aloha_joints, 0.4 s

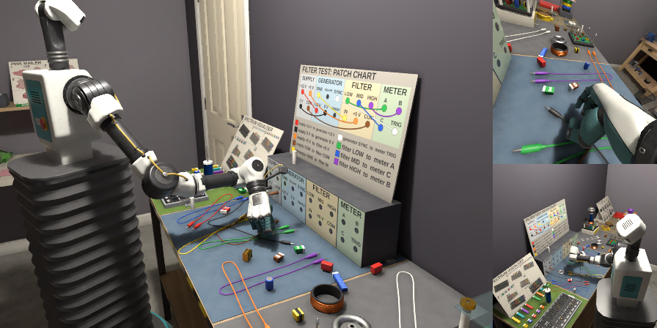R joints 10 38 71 -1 -99 138, 325 -640 40, 18 -26 -95, -82 -58 1, 11, tips 17 29 106, 18 66 107, 6 43 74, -10 40 66, -21 39 59. Torso joints 446. Base. Camera -493 -1337 637, 68 67 -32, 69 -72 -3
[0.173, 0.667, 1.236, -0.017, -1.729, 2.409, 0.11, 0.017, 0.029, 0.106, 0.018, 0.066, 0.107, 0.006, 0.043, 0.074, -0.010, 0.040, 0.066, -0.021, 0.039, 0.059, 0.446, 0.000, 0.000, 0.000]

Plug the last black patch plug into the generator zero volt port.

[0.289, 0.633, 1.028, -0.072, -1.620, 2.368, 0.11, 0.017, 0.029, 0.106, 0.018, 0.065, 0.107, 0.006, 0.044, 0.074, -0.010, 0.040, 0.066, -0.021, 0.039, 0.059, 0.446, 0.000, 0.000, 0.000]
